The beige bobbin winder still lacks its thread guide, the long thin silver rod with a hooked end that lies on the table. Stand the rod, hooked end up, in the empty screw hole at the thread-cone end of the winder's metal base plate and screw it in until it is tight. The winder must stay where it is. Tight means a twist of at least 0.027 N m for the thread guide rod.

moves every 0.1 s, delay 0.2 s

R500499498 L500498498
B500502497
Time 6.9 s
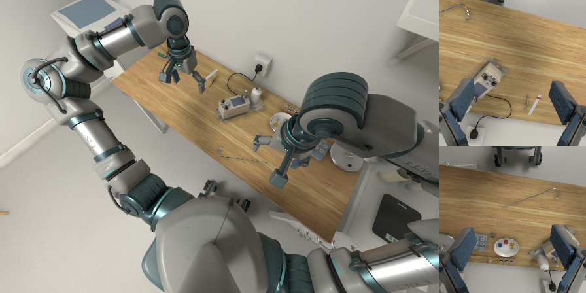C569 R540595279501600499411501545096e606557239 L474607350501600499411501545096e403569314

B500508489
L500499499 B501516479
B502524469
B503532459
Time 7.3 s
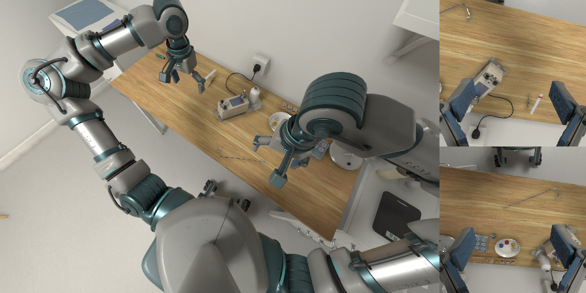C569 R539595279500600500411500545096e604557241 L473606350500600500411500545096e401569314

B504539449
B505545441
B505549434
B506553429
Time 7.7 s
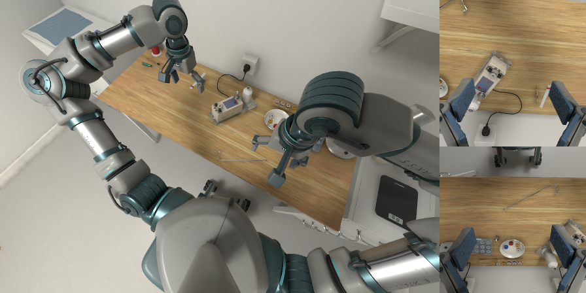C569 R538595279500600499411501545096e605557242 L473607350501600499411501545096e401570312

B507556425
B507558422
R500499500 L500499500 B507559420
B507559420
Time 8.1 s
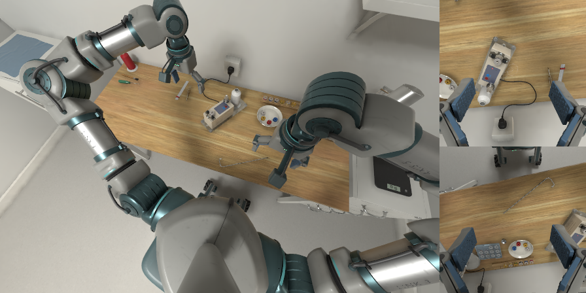C569 R539595279500600499411501545096e605557239 L473607350500600499411501545096e403569315

B507558422
B507556426
B506552430
B505548436
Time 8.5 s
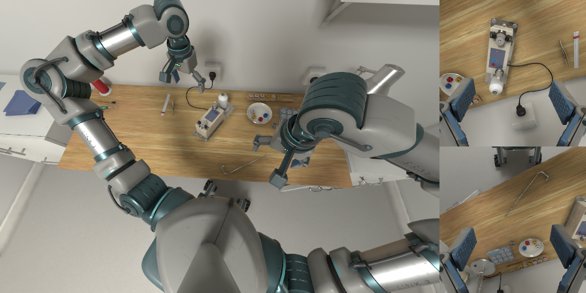C569 R540595279501600499411501545096e608557240 L474607350501600499411501545096e404569311

B505543443
B504536452
B503529461
B502522471
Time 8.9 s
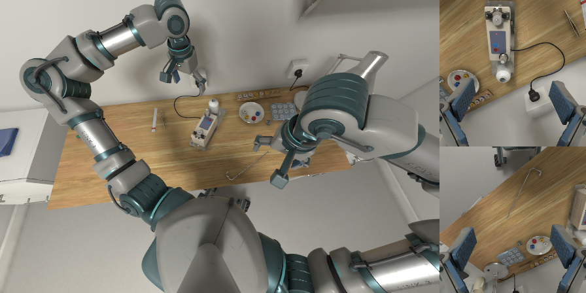C569 R540595278501600499411501545096e607558238 L475607349501600499411501545096e405569314

B501514481
hold
hold
hold
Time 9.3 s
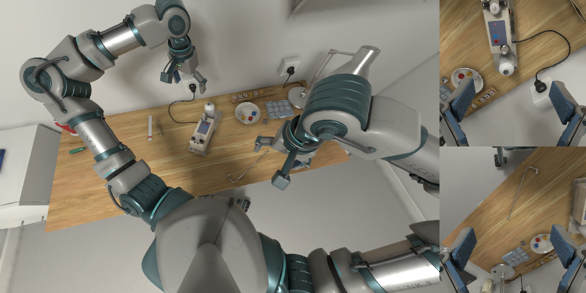C569 R541595278501600499411501545096e608558237 L475607349501600499411501545096e406568313

hold
hold
hold
hold
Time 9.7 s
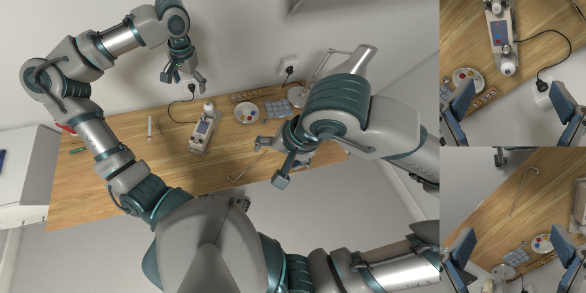C569 R540595279500600499411501545096e606558238 L474607350500600499411501545096e403569315

hold
hold
hold
R501509501500501500460
R502522504500503500460
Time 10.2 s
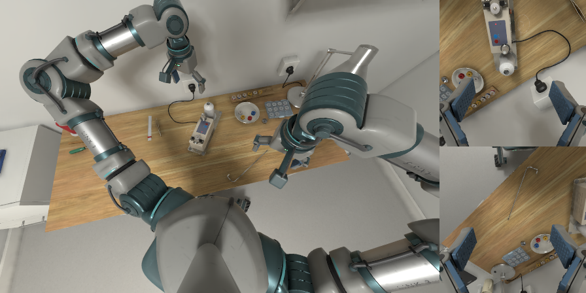C569 R540595279501600499411501545096e606557239 L474607350501600499411501545096e403569314

R503535507500505500460
R503544510501507500460e508516510
R503548510501508501466e506516511
R503549510500507501500e506518512
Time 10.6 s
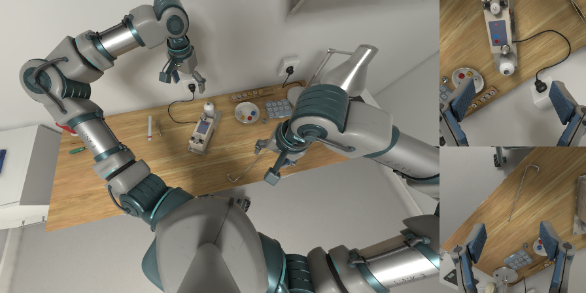C569 R540607282501600499414501550052e608562242 L474607350501600499411501545096e404569314

R503549509500507500500
R503549509501507500500
R503548508501507501500
R502549507501507501500e502521515
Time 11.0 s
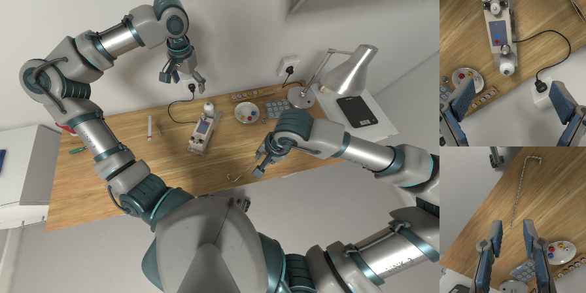C569 R541632287501600499420501561029e610570248 L474607349501600499411501545096e403569314

R502550507501508500500e501520515
R502550506501508500500e499522516
R501550504501507500500
R501547503501507500500
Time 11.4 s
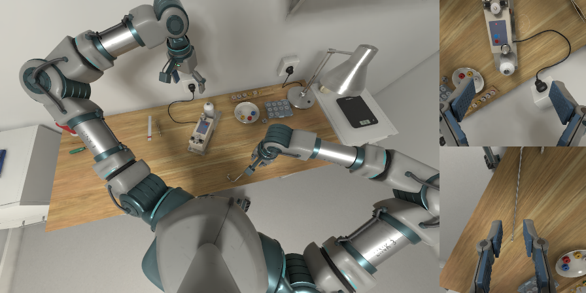C569 R542654291500600499428501569029e610580255 L474607350501600499411501545096e403569314

R501535501501506501500
R501521500501504501500
R501509499
hold
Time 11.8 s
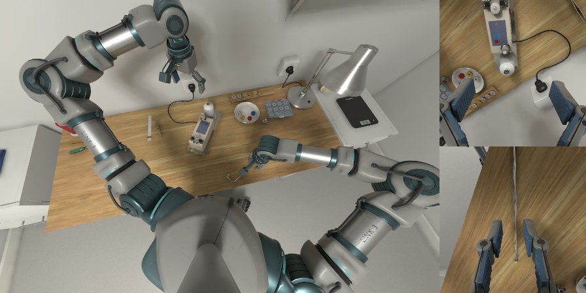C569 R543671292500600499434500575029e610588259 L474607349501600499411501545096e403569314

hold
hold
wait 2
R500497498
hold
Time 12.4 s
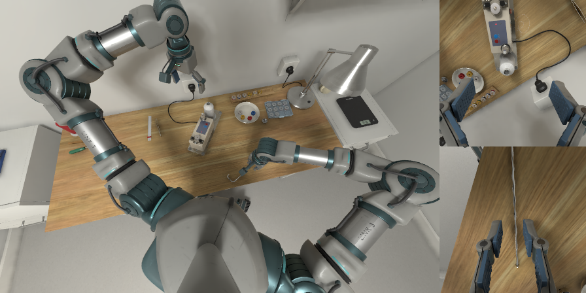C569 R543671292500600500434500575029e610589259 L474607350501600499411501545096e403569314

hold
hold
R501508501
R502517503500500500487
R501522502500499500500e496512508
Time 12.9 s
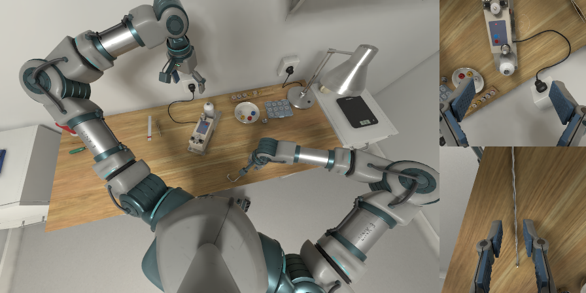C569 R543671292500600500434500575029e610590260 L474607350501600499411501545096e403569314

R501520501
R500514499
R500508499
hold
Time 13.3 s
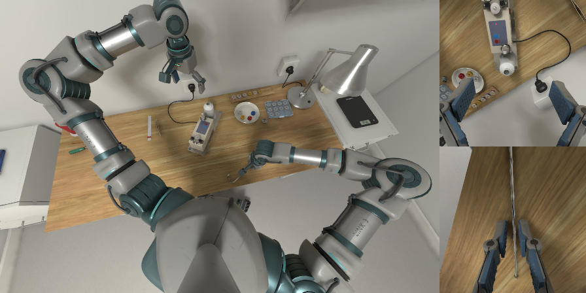C569 R543681293500600500433500575016e609594262 L474607349501600499411501545096e403569314

R501501499
hold
hold
R501501499500500500484
hold
